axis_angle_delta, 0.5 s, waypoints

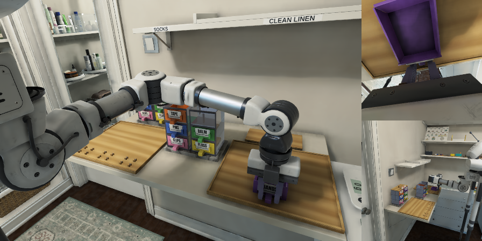R 553 -398 30, 1 0 -100, 0 -100 0, 28. Base. Camera 89 -408 456, 80 43 -42, 45 -89 -8

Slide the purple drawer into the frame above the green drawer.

position: 0.0 0.0 -0.5; rotation: -0.67 -0.74 0.00 0.3; gripper: 0.0
base: 0.0 0.0 0.0
